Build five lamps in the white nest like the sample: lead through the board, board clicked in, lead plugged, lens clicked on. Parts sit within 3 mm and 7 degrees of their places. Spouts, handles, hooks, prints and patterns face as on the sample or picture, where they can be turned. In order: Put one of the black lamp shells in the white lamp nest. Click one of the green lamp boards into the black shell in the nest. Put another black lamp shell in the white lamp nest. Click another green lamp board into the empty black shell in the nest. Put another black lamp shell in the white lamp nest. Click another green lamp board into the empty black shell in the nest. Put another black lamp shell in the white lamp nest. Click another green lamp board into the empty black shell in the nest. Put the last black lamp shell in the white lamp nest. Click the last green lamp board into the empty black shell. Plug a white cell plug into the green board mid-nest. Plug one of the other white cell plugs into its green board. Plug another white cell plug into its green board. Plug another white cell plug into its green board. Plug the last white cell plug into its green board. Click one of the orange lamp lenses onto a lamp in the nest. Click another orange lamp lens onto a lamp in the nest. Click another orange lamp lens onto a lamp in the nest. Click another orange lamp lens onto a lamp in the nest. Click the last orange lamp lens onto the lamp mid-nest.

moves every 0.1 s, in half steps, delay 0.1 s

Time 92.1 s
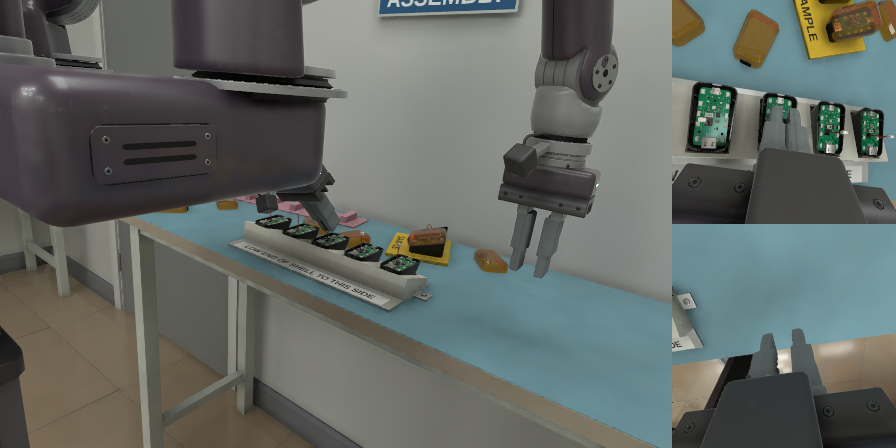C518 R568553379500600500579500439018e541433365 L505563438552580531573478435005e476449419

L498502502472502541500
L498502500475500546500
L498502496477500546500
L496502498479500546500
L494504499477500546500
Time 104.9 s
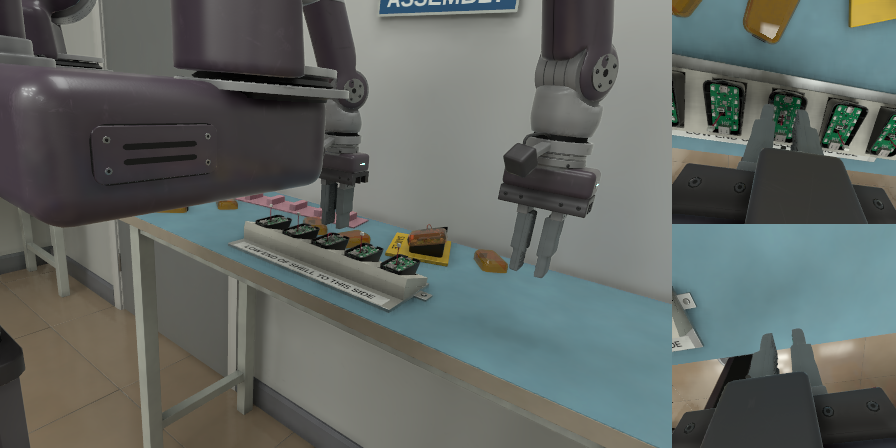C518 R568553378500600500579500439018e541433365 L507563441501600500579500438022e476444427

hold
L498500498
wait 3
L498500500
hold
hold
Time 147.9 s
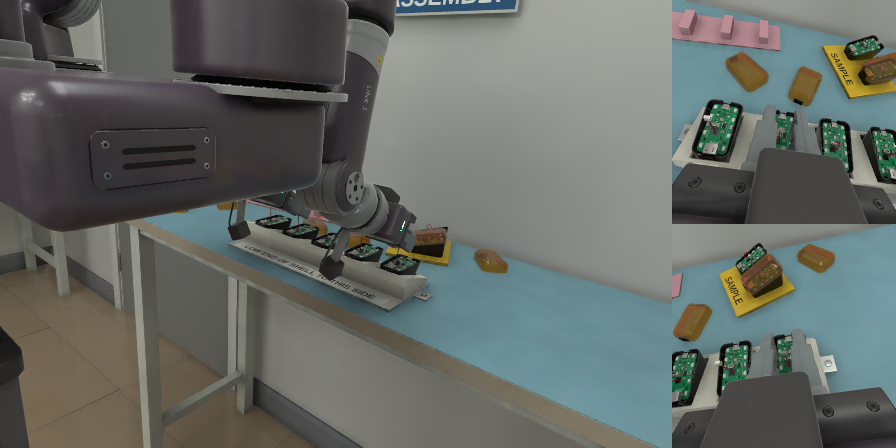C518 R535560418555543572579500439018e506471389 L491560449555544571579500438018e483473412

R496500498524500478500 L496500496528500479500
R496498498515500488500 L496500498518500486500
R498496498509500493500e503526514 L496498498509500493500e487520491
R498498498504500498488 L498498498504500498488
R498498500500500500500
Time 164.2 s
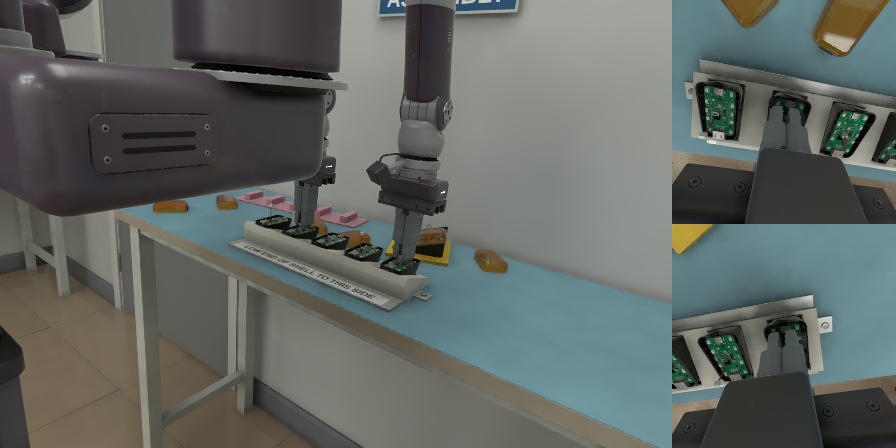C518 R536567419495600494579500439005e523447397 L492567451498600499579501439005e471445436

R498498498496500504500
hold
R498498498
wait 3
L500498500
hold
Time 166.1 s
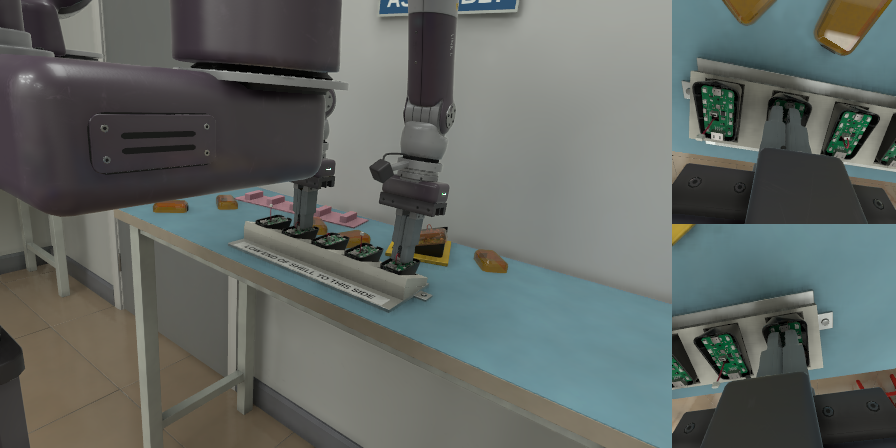C518 R536568419494599492579500439005e524448398 L492568451498600498579501439005e471446437

R498504500500500500510 L498500498
R498504500500500500506 L498502498
hold
hold
R498500496505500494500 L498502498
R497494494511500491500
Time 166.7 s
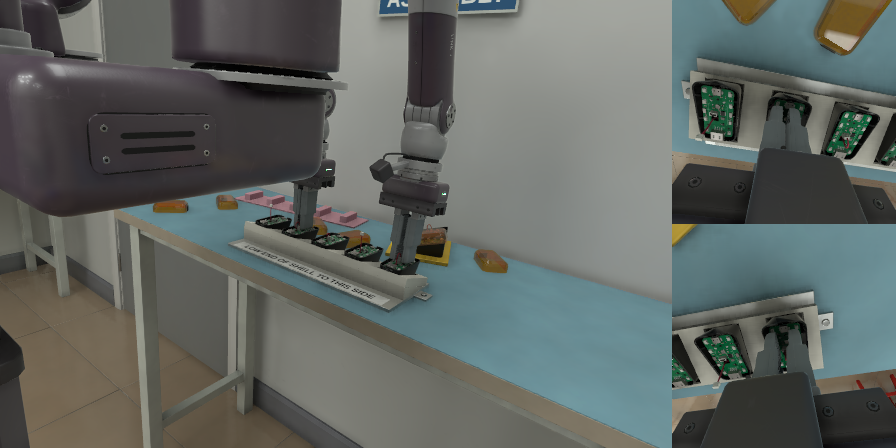C518 R536568419494599492579500439011e524448398 L492568451498600498579501439005e471446437

R495490493511500491500
R496490496509500493500
R496492498506500497500
R498496500
hold
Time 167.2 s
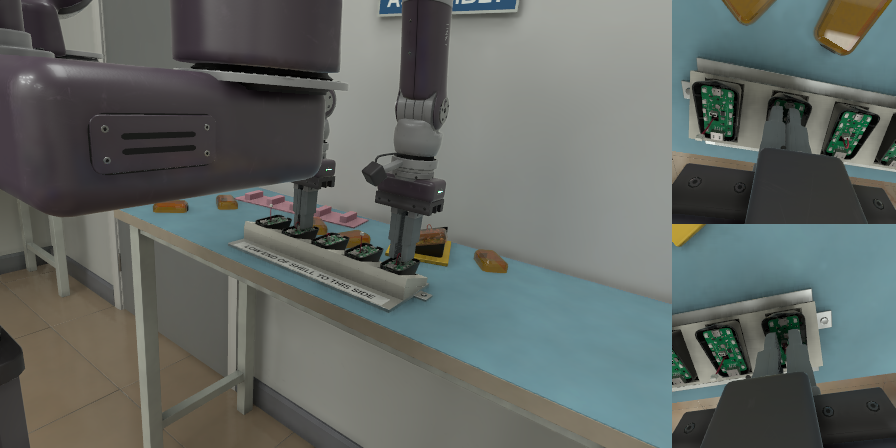C518 R535566418500600500579500439011e522444396 L492568451498600498579501439005e471446437

hold
L498502498500500500510
L498502498500500500506
hold
hold
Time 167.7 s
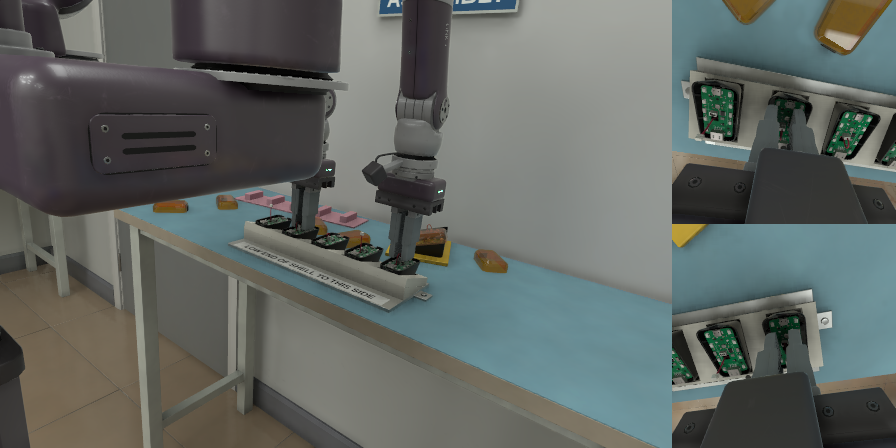C518 R535566418500600500579500439011e522444396 L491569451497600498579501439011e472446437

hold
hold
hold
L498496496500500498500
L496490496502500496500
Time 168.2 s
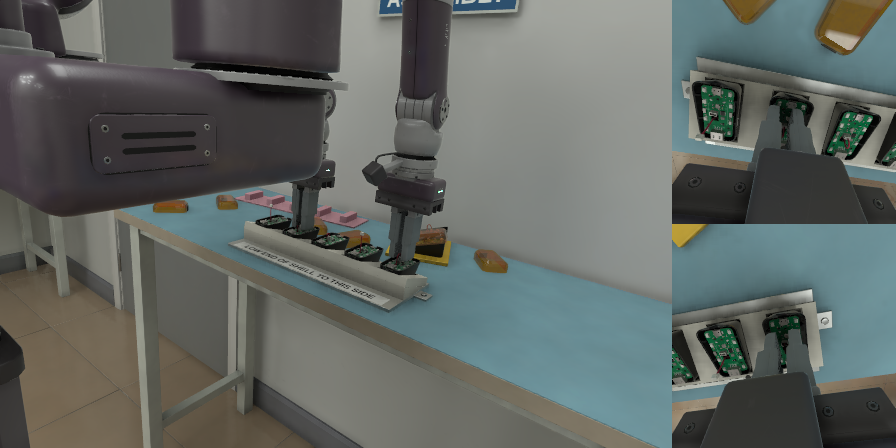C518 R535566418500600500579500439011e522444396 L491569451497600498579501439011e472446437

L496488496502500496500
L496488496502500496500
hold
hold
hold
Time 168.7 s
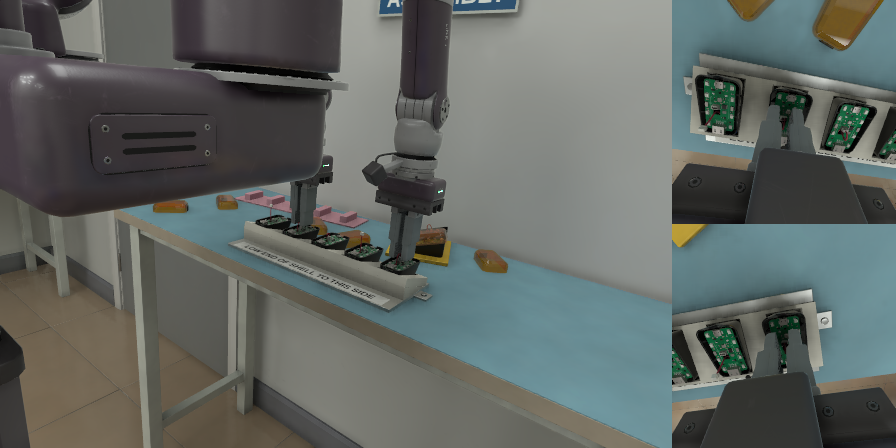C518 R535566418500600500579500439011e522444396 L491567450500600500579500439011e470444436

hold
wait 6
R500488498502500504500 L498490500496500496500
R502482498505498511500 L496482502491502491500
R504486500510498521500 L496484504481502486500
R504494500515498530500 L497494506476502479500
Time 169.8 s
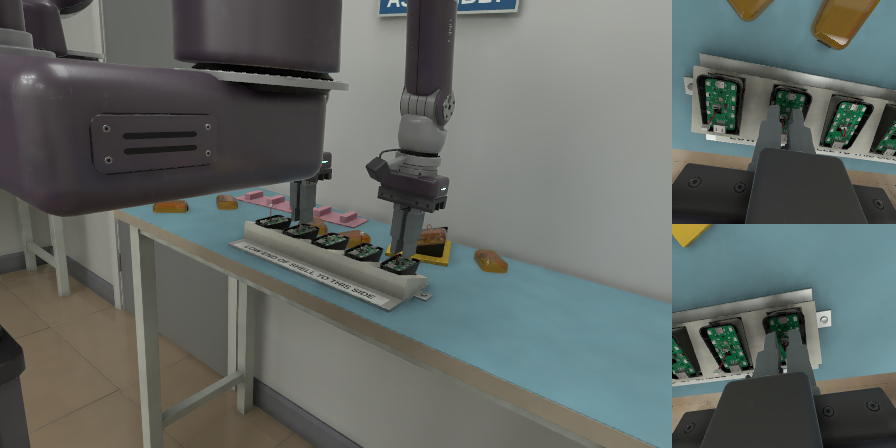C518 R536564418496600502579504439011e523443394 L491565450503600497579496439011e469442437

R506498505519498532500 L501498508472504475500
R508498505519498532500 L501498508473504473500
R508498503519498534500 L501498508473502473500
R508498503519498534500 L499498508473502473500
R508498503521498532500 L497498508473504473500
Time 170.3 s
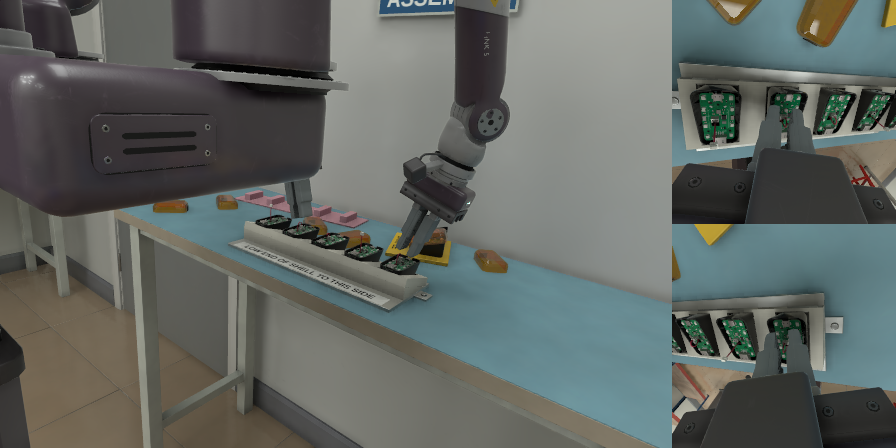C518 R538564419468593516575535443011e534448387 L491564452523594473574465442011e458447446

R508498501521498532500 L497498508473504473500
R508496501519498532500 L497496508473502473500
R508496501517498530500 L497496508474502475500
R508496503514500522500 L497496506482502482500
R502498500509500513500 L498498504487502487500
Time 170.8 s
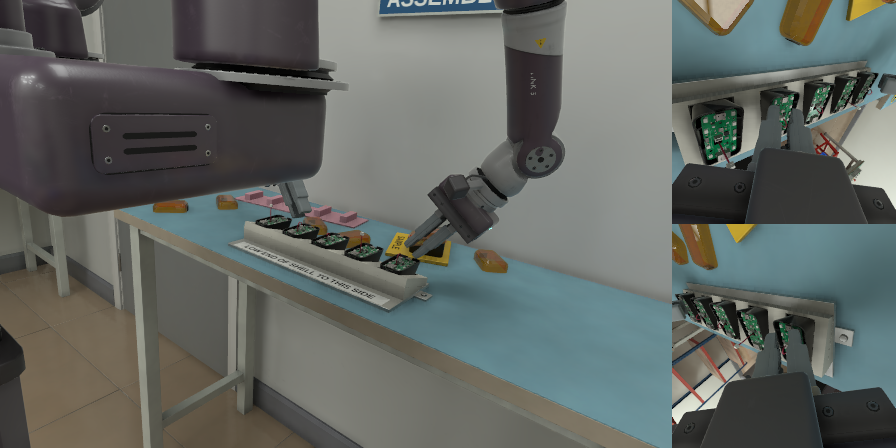C518 R540563419442576529561564453011e545460381 L491564454543576451560436453011e450457457

R496500496505500507500 L498498500
hold
hold
hold
L498498500
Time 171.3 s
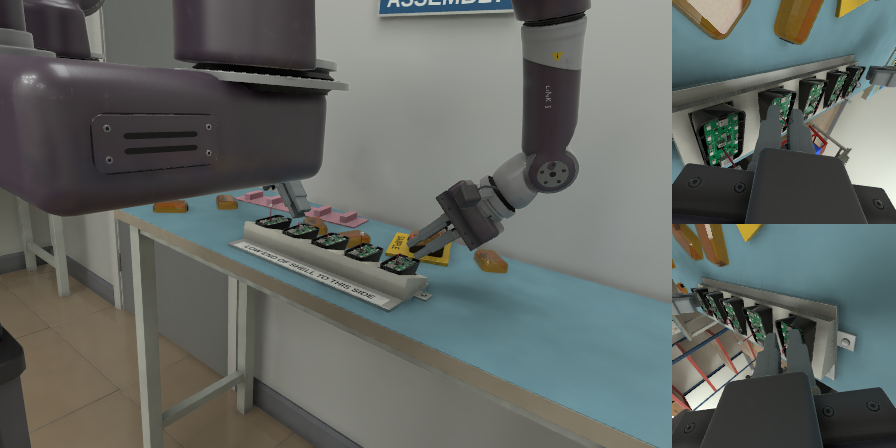C518 R540563419437571532557570457011e551461382 L491564455547570447556430456011e448461459

R498498500
R498498500498500496500 L500500498502498502500
R496498500497502488500 L500500496509498507500
R496500502494504477500 L503500494517498512500
R494500501491504469500 L503500494524496517500
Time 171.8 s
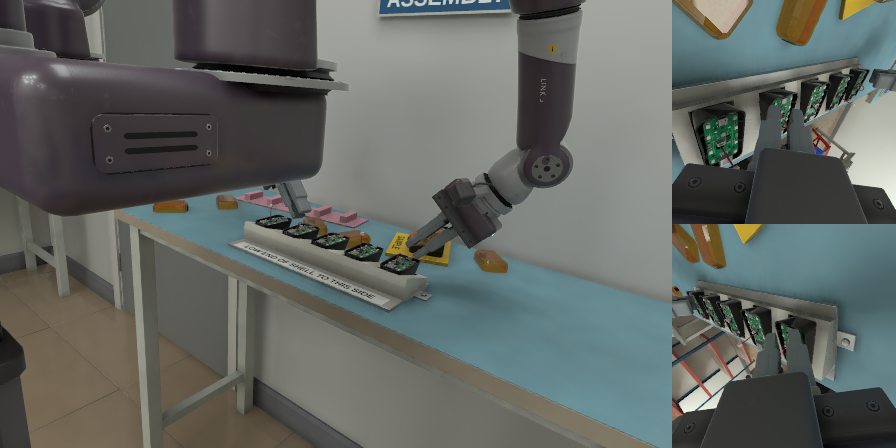C518 R540564420442575532560566455011e550459383 L491564455545574450559434454011e449459458

R494500501490504465500 L503500494528496521500
R494500499490506463500 L503500494530496523500
R494498501490506463500 L503500494530496521500
R494498501490506463500 L503500494530496521500
R494498501490506463500 L503498494530496521500
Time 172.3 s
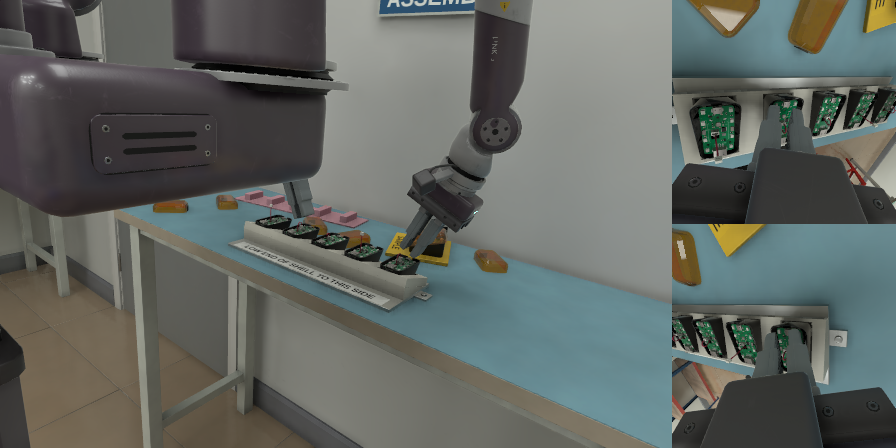C518 R539564421471592527575539447011e540447387 L492565454530591473571459442011e455449448

R494496499490506463500 L503498494530496521500
R496496500490506463500 L503498494530494521500
R496496500492506465500 L500498496528494521500
R494498497493504467500 L499498494526496519500
R491502491494504477500 L497502492517498512500
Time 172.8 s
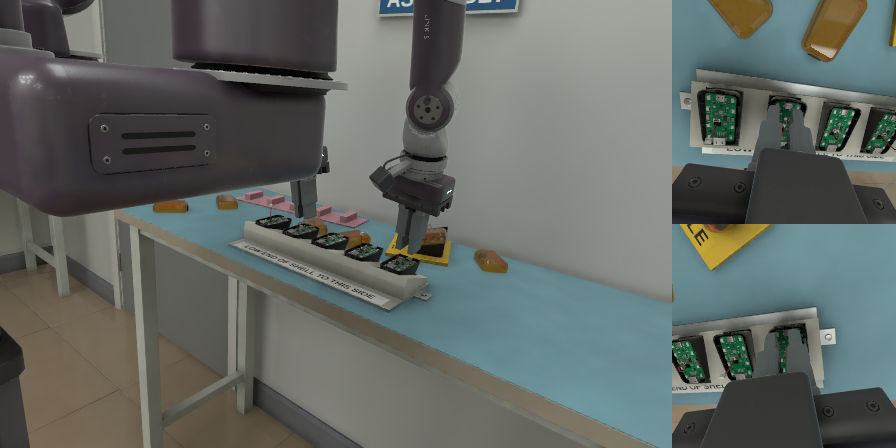C518 R538563421507598520580506440011e521442390 L493564453510599502579493439011e469441438

R489504489497502490500 L495506487508498503500
R493502493498500496500 L495502491504498500500
L496500496
hold
hold
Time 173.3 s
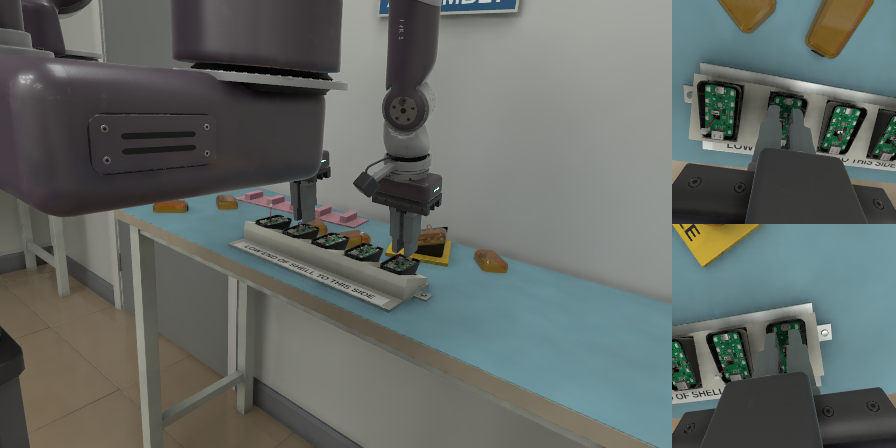C518 R536564420512598518579501439011e517443389 L492565451509599506579496439011e472440437

R498504498 L498504500500500500500
R498508498 L498508500
R498510500 L498510498
R498510500 L500508498
R498506500 L500504500
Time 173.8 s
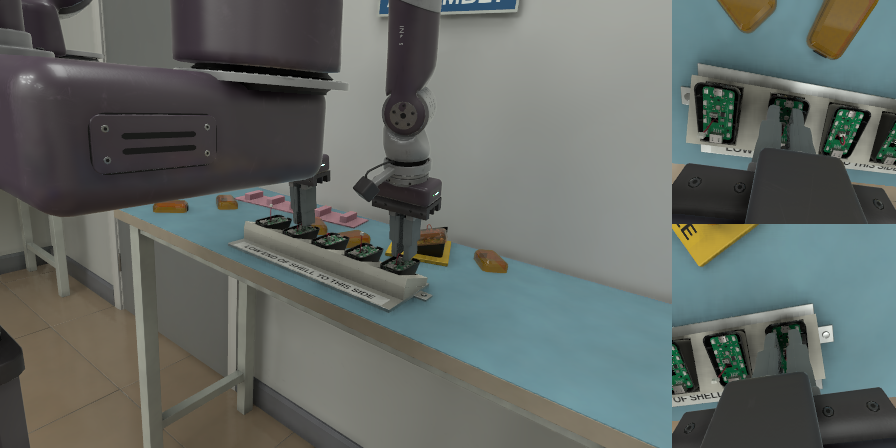C518 R536566420512598518579501439011e517444389 L492567451509599506579497439011e473442438

hold
hold
hold
R500498498500500500489 L498500498500500498489
hold
hold
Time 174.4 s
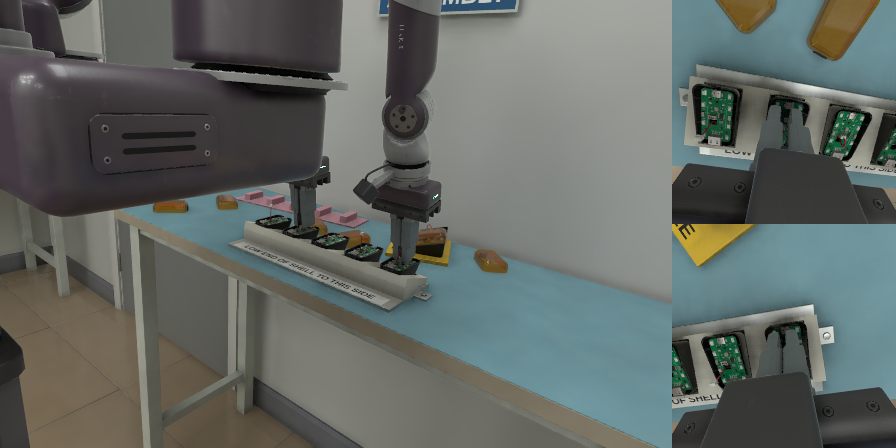C518 R537567420512598518579501439005e518445389 L492568451509599506579496439005e473443438

hold
hold
hold
hold
R498498500
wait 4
Re503498506 Le490504497
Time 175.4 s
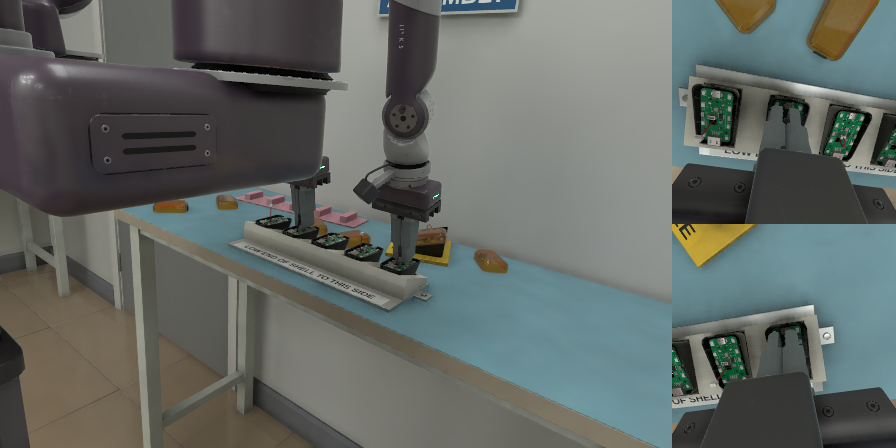C518 R537567420512598518579501439005e518445389 L492568451509599506579496439005e473443438

Re505498509
Re507496513
R498498498502500498500e508496515
R498496498506500497500e504496504 L500496500504500496500
R498494498511500495500 L498494500509500491500
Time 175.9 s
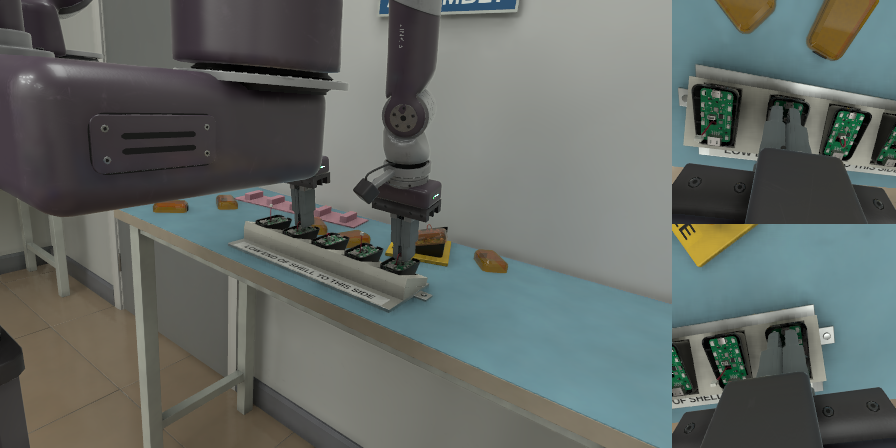C518 R537567420512598518579501439005e518445390 L492568451510599506579496439005e471443437

R496494496513500493500e493500487 L498492498511500487500e463504472
R495494493511500493500 L496492496510500485500
R494494495511500491500 L494496495510500485500
R496496498511500493500 L494498495510500485500
R496498496508500497500 L496498498509500487500
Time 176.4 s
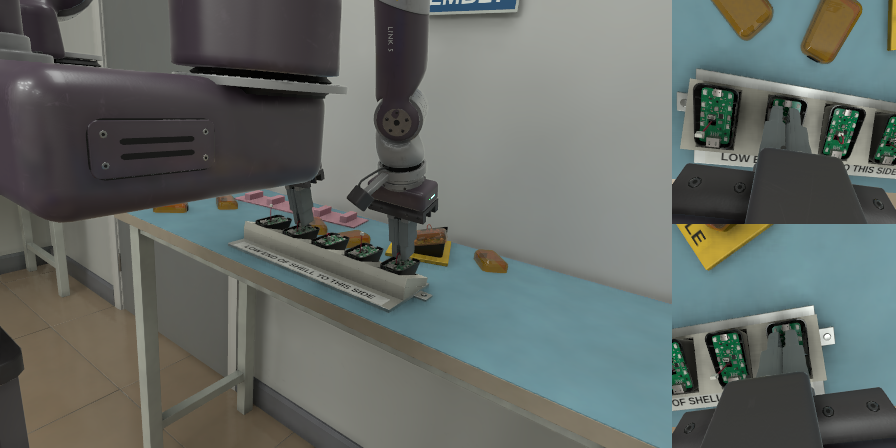C518 R536565420518595527580502439005e511448378 L492566451522596516578492439005e465443432

R496498496508500497500 L498496498507500489500
L496496498505500492500
L498498498
hold
hold
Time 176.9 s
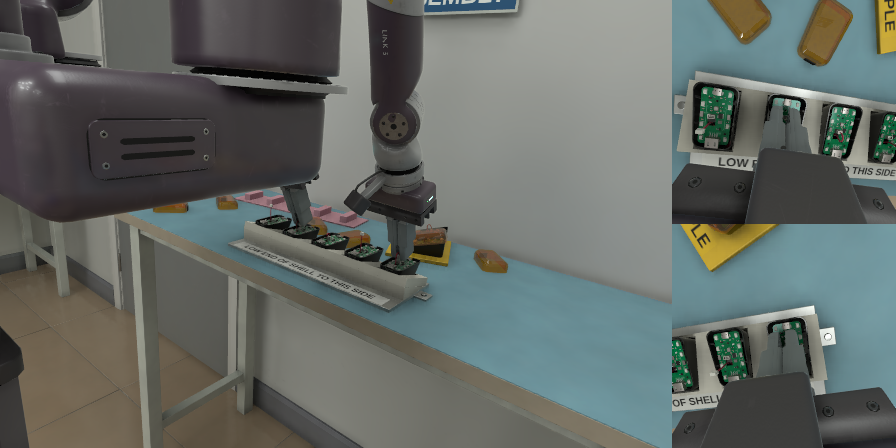C518 R536565419519593531580504440005e508450373 L492566451529594520578489438005e464444431

R500498496511500491500 L498502498
R498498496522500486500e502496504 L498504498e504504500
R496496498528500487500 L496502498
R487496511533496491500e511498513 L500502500
R478500514526494499500
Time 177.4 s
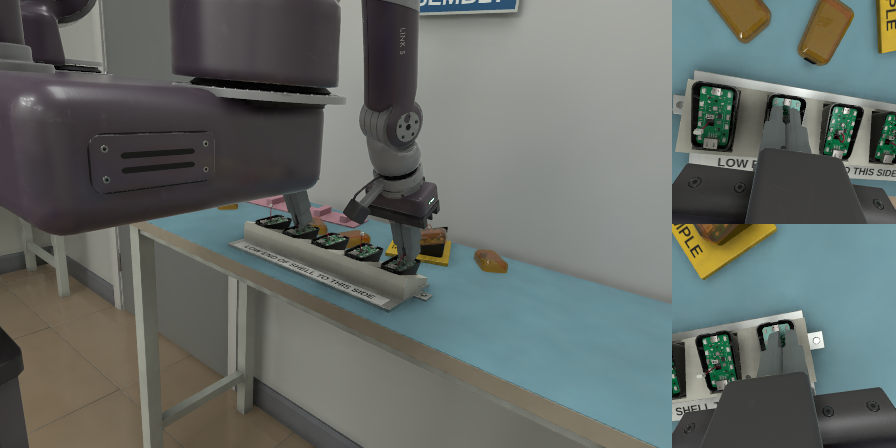C518 R538565418529589537579500438005e507450372 L492567450529594520578489438005e464444431

hold
hold
hold
R500502498
R502504498e503504506
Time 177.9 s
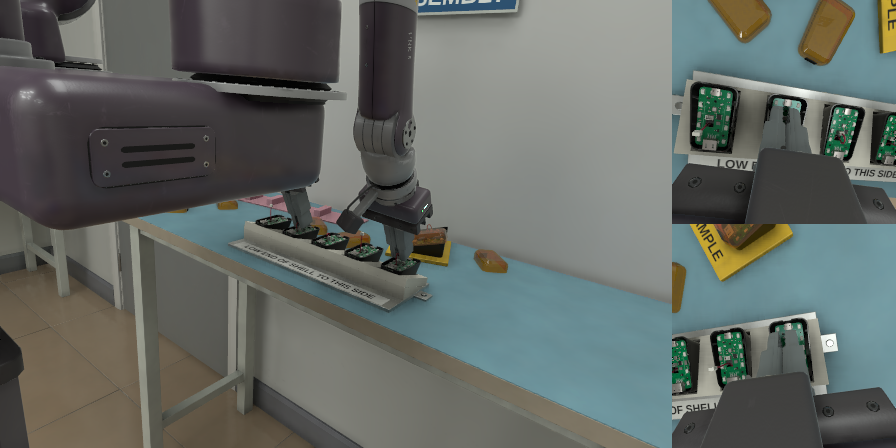C518 R536565419527585545580506441005e508450373 L492567450529594520578489438005e465445432

R500506498e507502511 L498502500
R498506498e505502513
R498504498e503502508
Re500502504
hold
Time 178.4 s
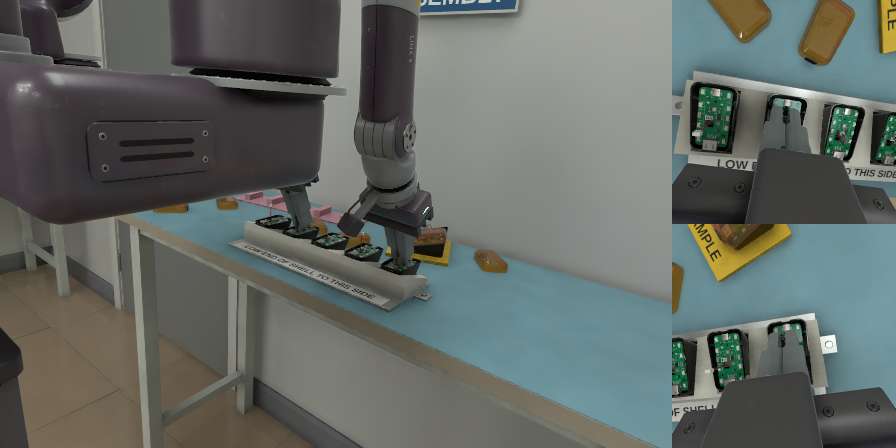C518 R536566419527585545580506441005e510451375 L492567450529594520578489438005e465445432

hold
R498502498504502496500 L498502498507500491500
R498502498511502491500 L498500498514500479500
R498500496516500486500 L496500498523500472500
R496500496516500486500 L496498498527500471500
R496500496513500487500 L496500498525498476500
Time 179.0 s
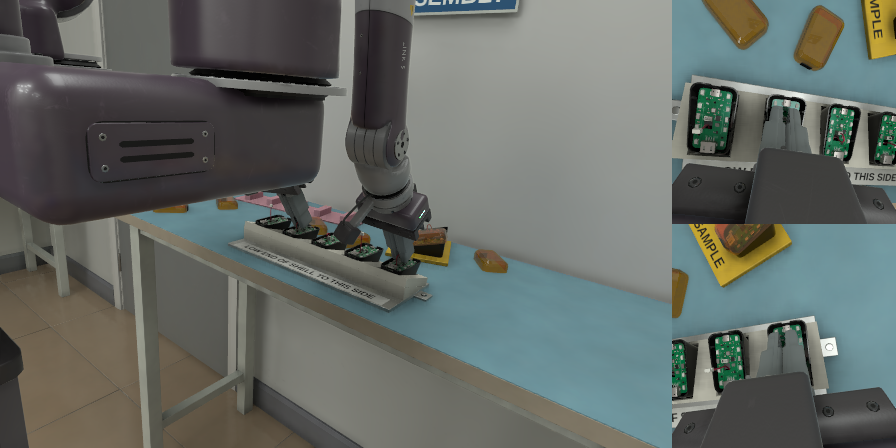C518 R536565419533580551580505440005e508452374 L492567450540587529576485437005e465447431

R498502496509502493500 L496500496520498486500
R498502498 L498500498511498493500
R498502498498500500500
R498502500489498507500 L502500500491502505500
R500504500480498516500 L502502502483502512500
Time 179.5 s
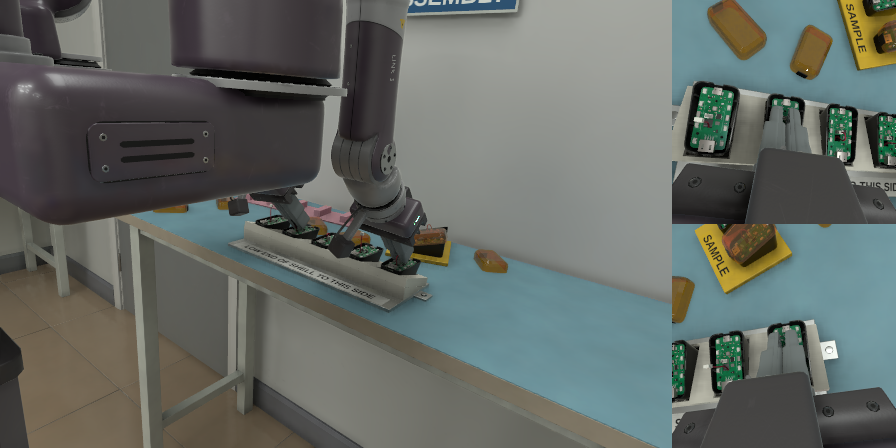C518 R536565419538574555580504440005e508454376 L491567450549577540575485436005e466452429

R500506500471500523500 L502502502476502522500
R500506500467500525500 L502502504475502528500
R498504500472500519500 L504502502479502524500
R498502498481500512500 L502500502486500517500
R500498500506500497500 L500504500500500500500
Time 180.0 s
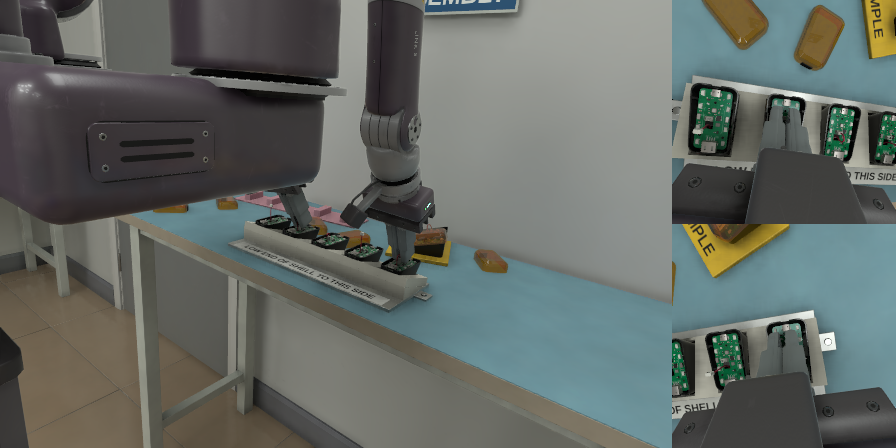C518 R536566419523590536580504440005e511448378 L492566450537589526577487437005e464446431

hold
hold
hold
hold
R498500500498500502500 L498500498500500504500
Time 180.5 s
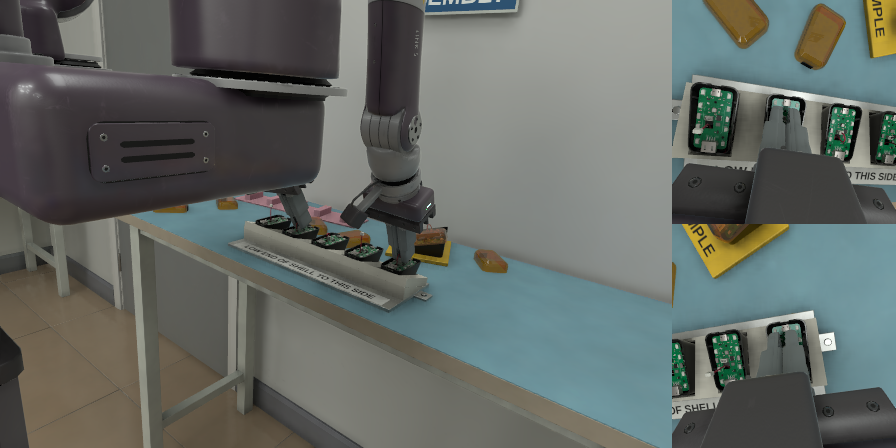C518 R536566419524589539580505440005e511449378 L492567450537589526577487437005e465446432

R498500500494500503500 L498500498499500506500
R498502498491500505500 L500502500499498510500
R496502500491500505500 L500502500497498512500
R496502500494500503500 L500502498497500510500
R498502500494498503500 L500502498499500506500
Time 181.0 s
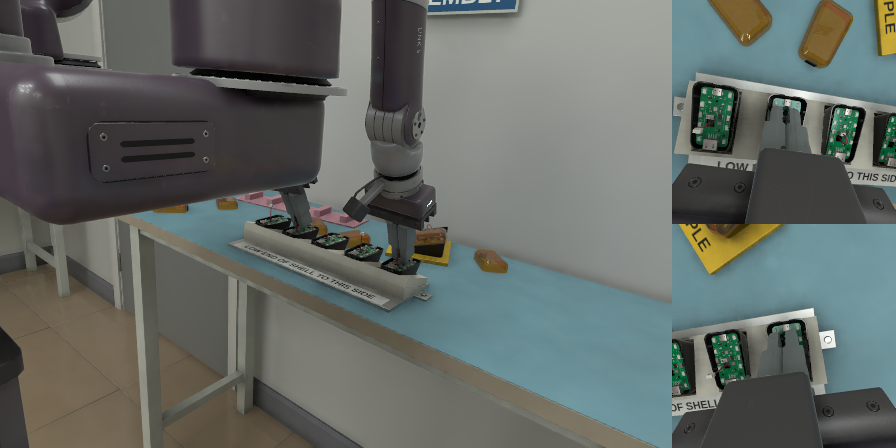C518 R536566419521592533579503439005e512448379 L492567450529593524578492438005e466445431

hold
hold
hold
hold
R500502498
hold
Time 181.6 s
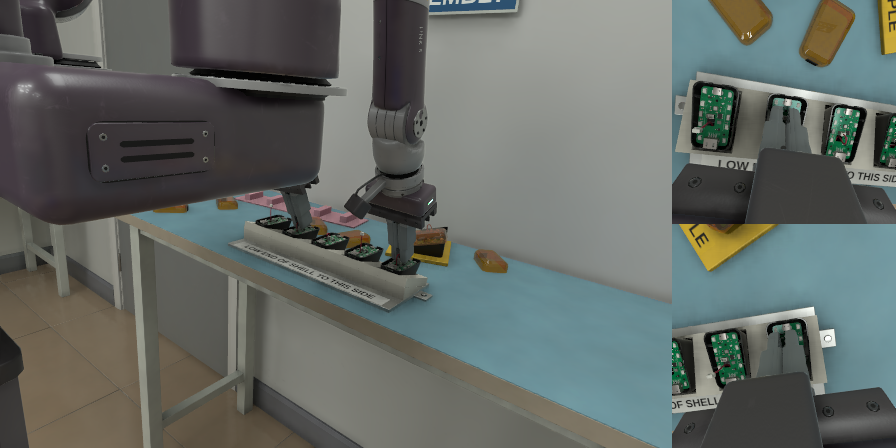C518 R536566419520593531580503440005e512448380 L492567450528593525578493438005e466445430

R500502498500502500510 L498502500500500502510
R500502498500502500505 L498502500500500502505
hold
L500500500
R498498500 L500498500
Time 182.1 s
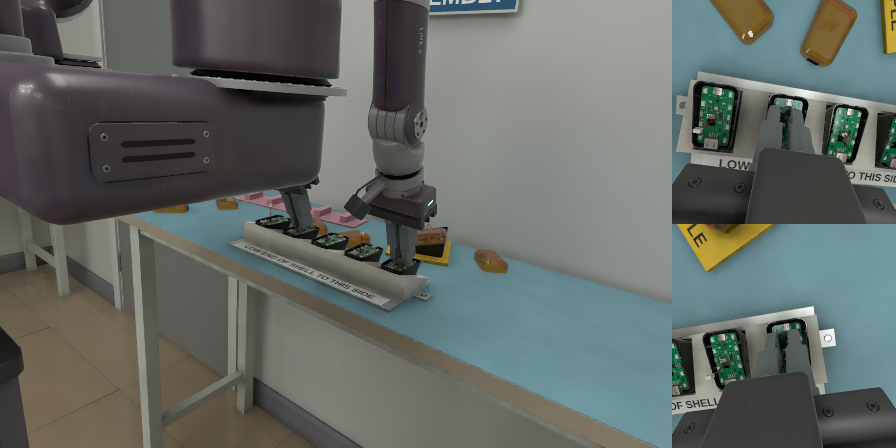C518 R536566419520593531579503439010e512448380 L492567450527593525578494438010e467445430

R498492500 L500492500
R498486500 L500486500
R500488498
hold
hold
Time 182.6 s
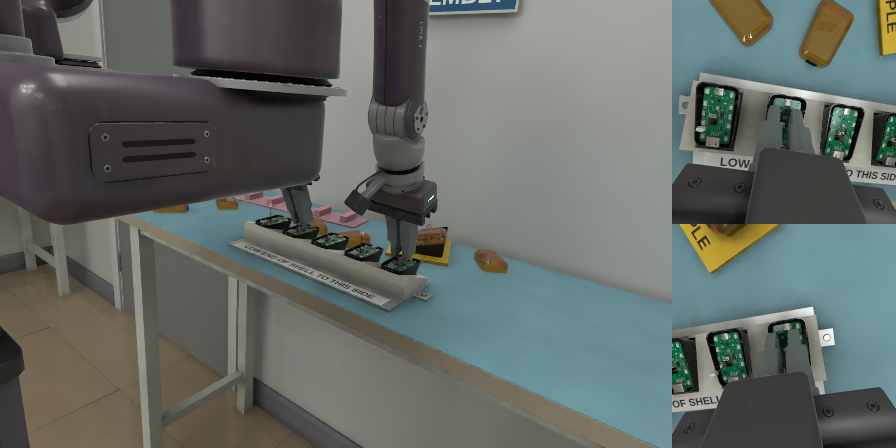C518 R536565419520593531579503439010e512447379 L492566451527593524578494438010e466443430

hold
R498498500
L498498498
hold
hold
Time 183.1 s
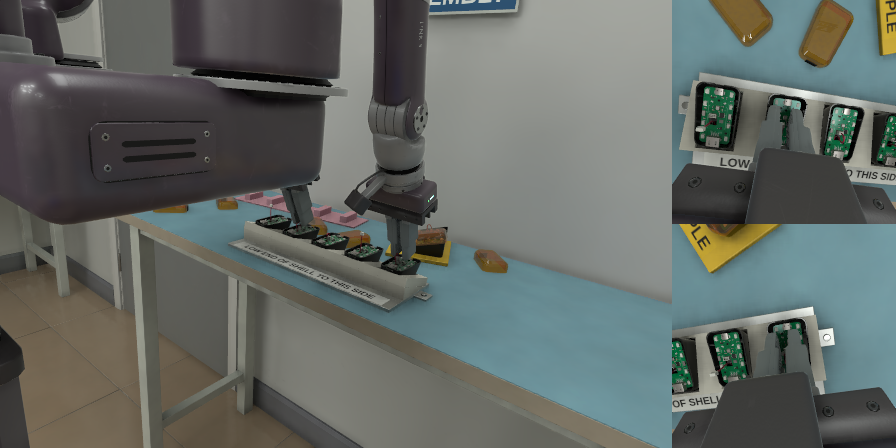C518 R536565419520593531579503439010e512447379 L492566450527593525578494438010e466443430

hold
hold
hold
hold
hold
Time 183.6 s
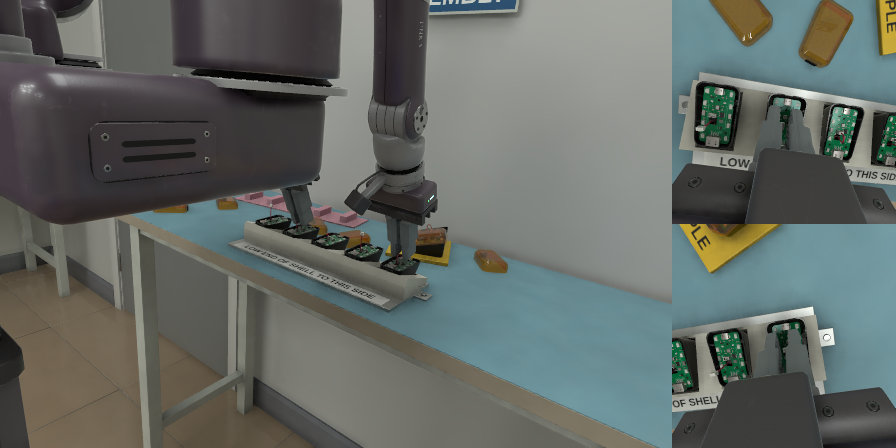C518 R536565419520593531579503439010e512447379 L492566450527593525578494438010e466443430

hold
hold
hold
hold
hold
Re500500498 Le507498507
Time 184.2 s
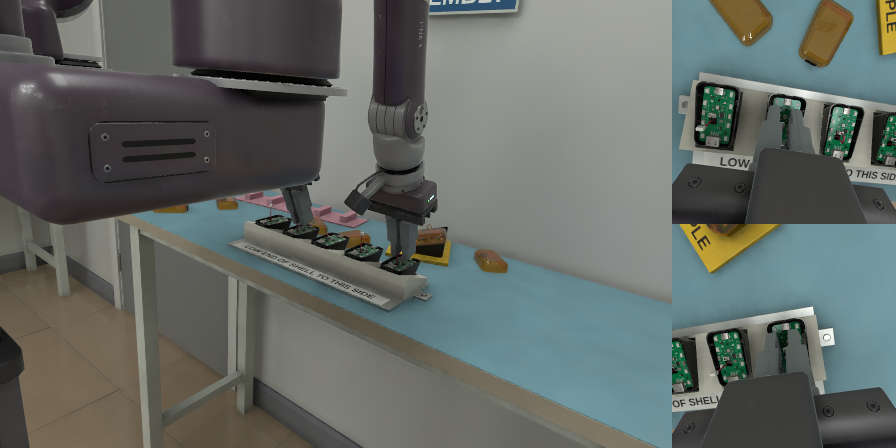C518 R536565419520593531579503439010e512447379 L492566450527593525578494438010e466443430

hold
R500502500 L498498500494500503504
R498508498 L500496498485500510500
R498508500 L498494500482500516500
L498496500484500518500
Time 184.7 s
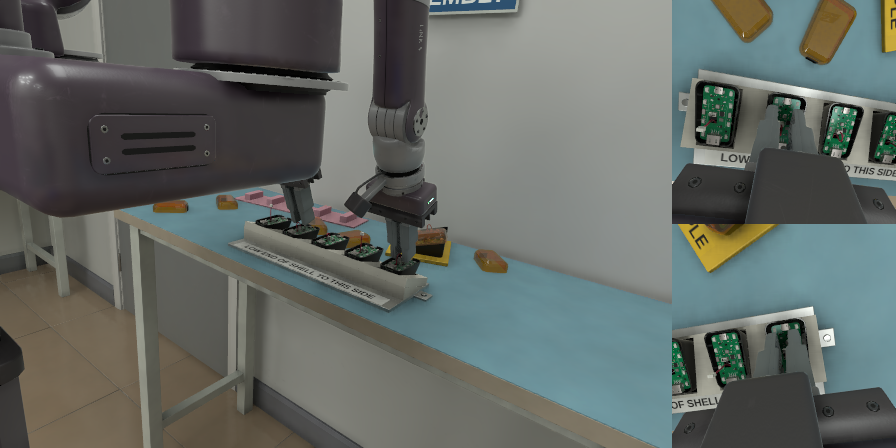C518 R536566419520593531579503439010e512447379 L492565450522596518579493439014e467442431

L498498498486500517500
L503500492484500514497
R500498498500500500490 L499500494486500517500
L496500500490500519500
R498498500 L496500502490500519500
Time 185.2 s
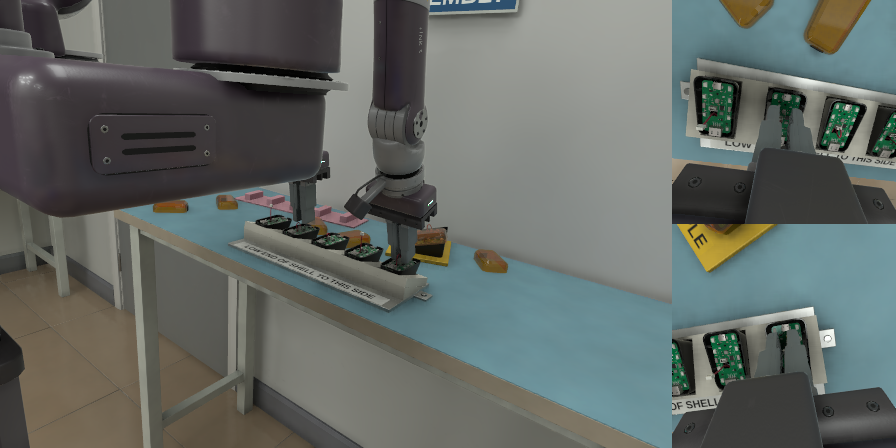C518 R536566419520593531579503439006e512448380 L492565450507600504579497439011e471441436

L500498502493500511500
L500498500498500504500
hold
L498498498
hold
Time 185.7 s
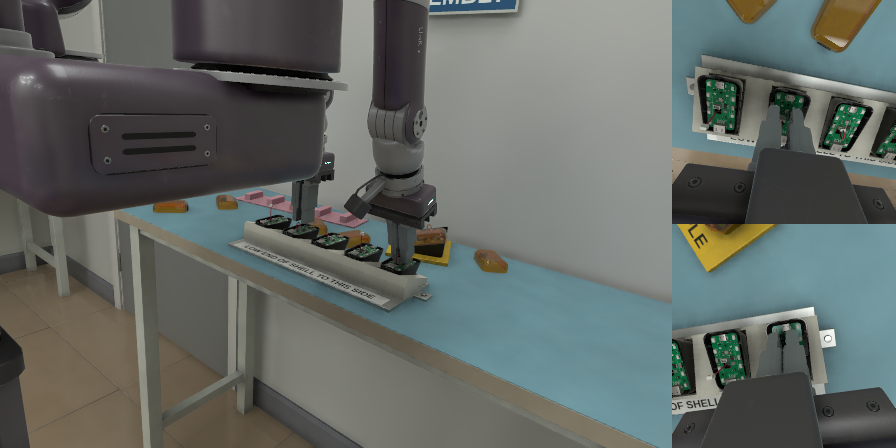C518 R536566419520593531579503439006e512448380 L492565450500600501579501439011e473442437

hold
R498498498500500500510
R498498498500500500504
hold
R500496500
R500494502
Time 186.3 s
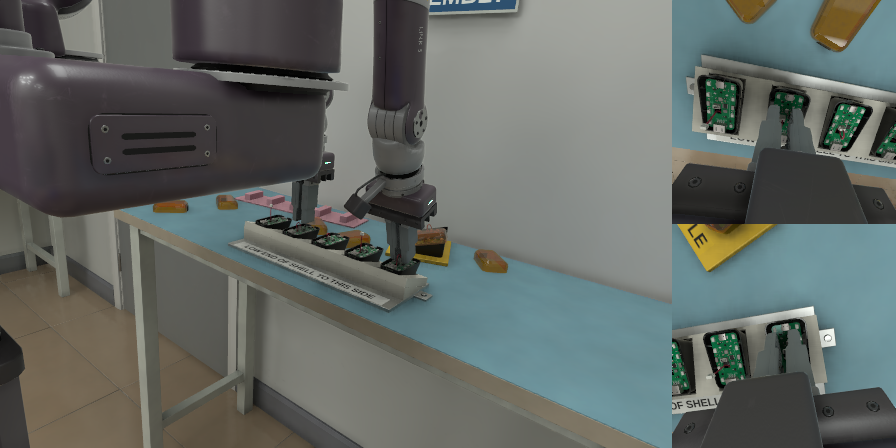C518 R536566419520593531579503439010e512448380 L492565450500600501579501439011e473442437

hold
hold
hold
R498498498500500498490
hold
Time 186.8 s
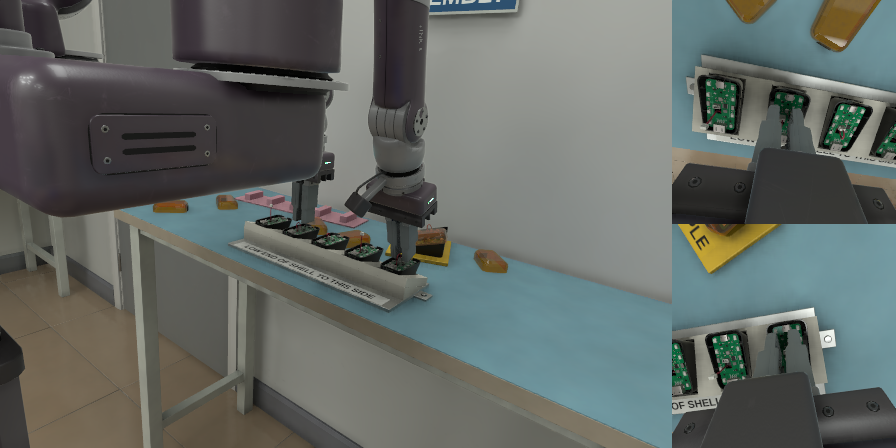C518 R536566420520593531579503439008e512447380 L492565450500600501579501439011e473442437

hold
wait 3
R498500498
R498502498
hold
R500500500
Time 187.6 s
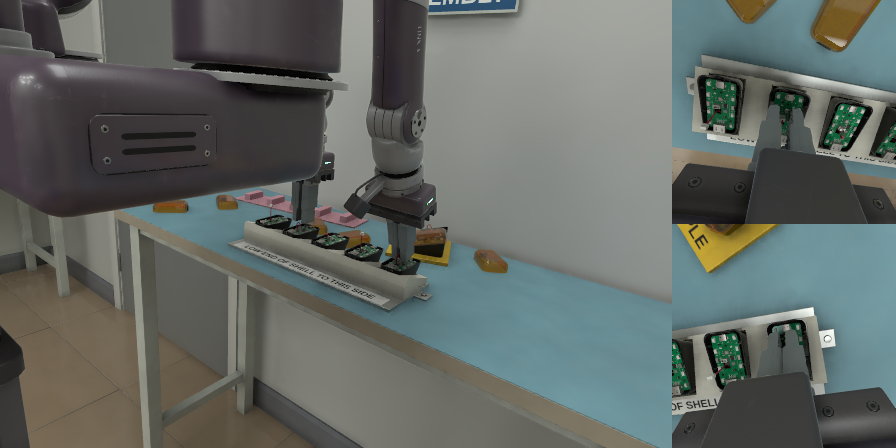C518 R536566419520593531579503439005e512448380 L492565450500600501579501439011e473442437

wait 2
R498500500504500498500
R498500498508500497500
R498498498511500495500
R498498498513500493500e500504500 Le498500500
R498500498513498491500
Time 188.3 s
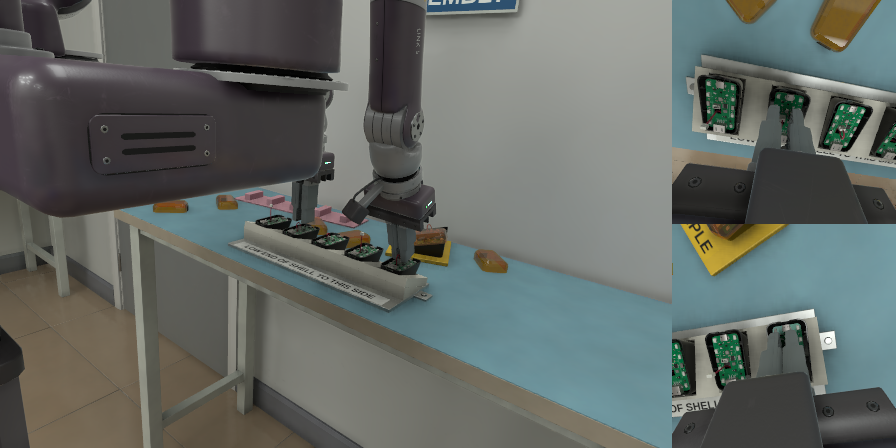C518 R536566419523590536580504440005e511448378 L492565450500600501579501439011e473442437

R498498498513498491500
R498498498513500493500e504508504 Le498500500
R498498498513500493500
R498498498511500493500e505508507 Le498500500
R498500498506500497500
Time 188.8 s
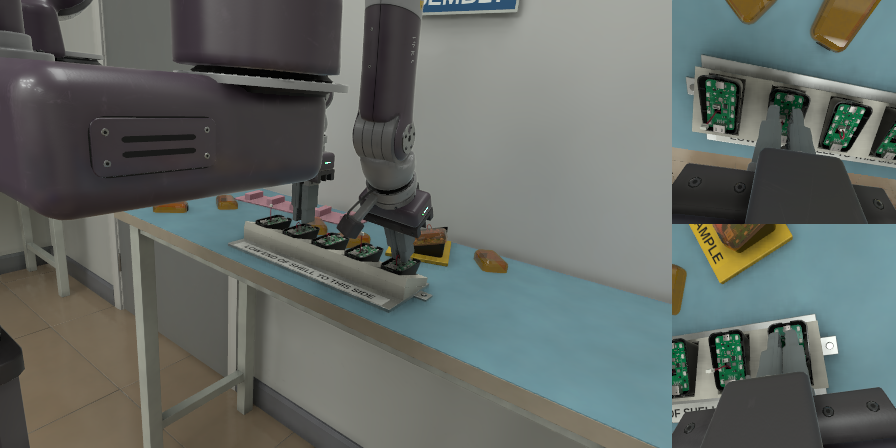C518 R536565419529583547580506441005e512450379 L492565450500600501579501439011e472442437

R498500498500500500500
R498500498494500503500
R498502500489500507500
R500502500487500509500
R500502500487500509500
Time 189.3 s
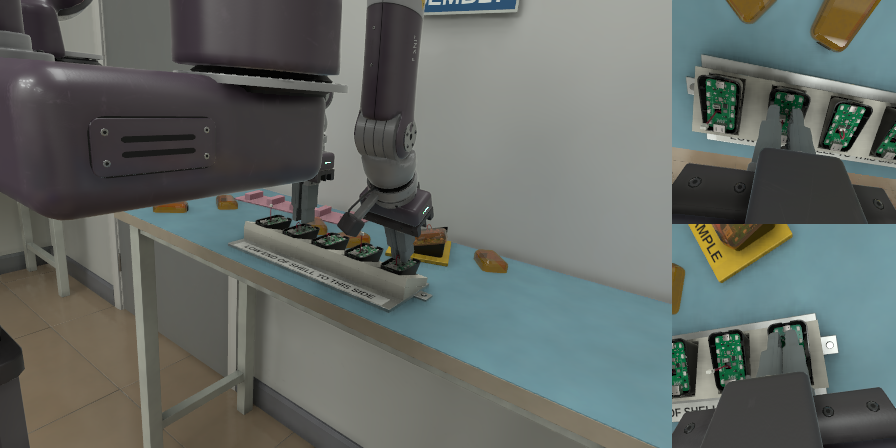C518 R536566419526587543580506440005e513449380 L492565450500600501579501439011e472442436

R498502500487500509500
R498502500487500509500
R498502500487500507500
R500500500491500505500
R500500500493500505500
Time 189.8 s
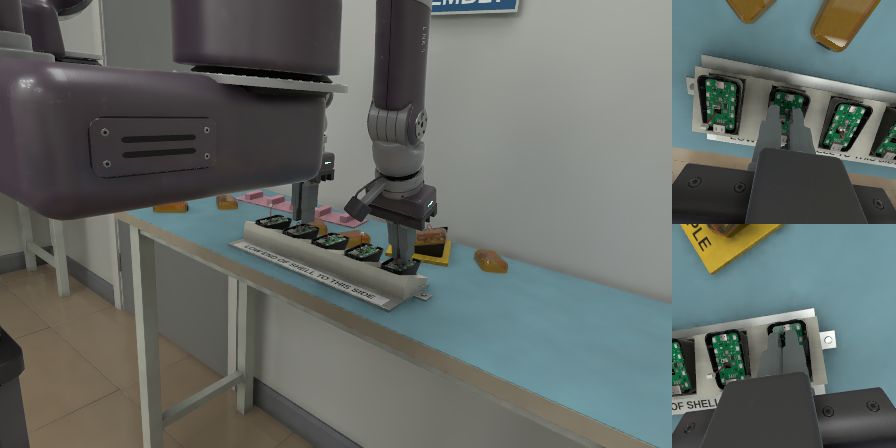C518 R536566419519593532580504440005e514447382 L492565450500600501579501439011e472442436

hold
hold
hold
R498500500500500498510
R498500500500500498505
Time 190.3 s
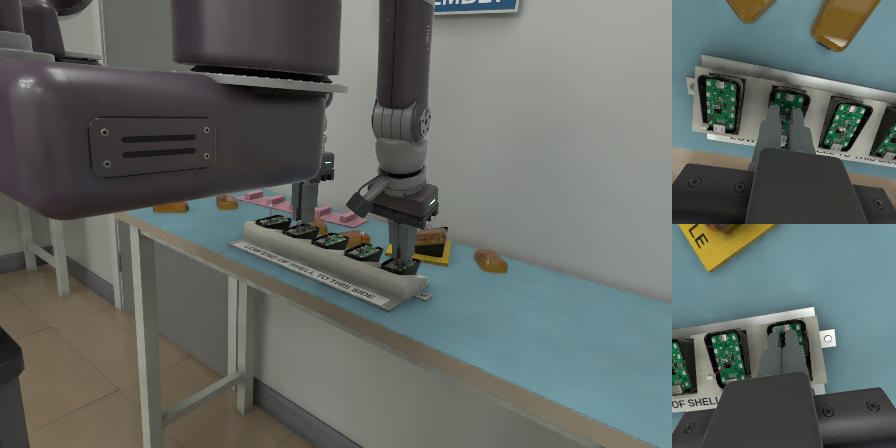C518 R536566419518593531580505440005e514447382 L492565450500600501579501439011e472442436

hold
hold
R500496498
R498490498
R498486500
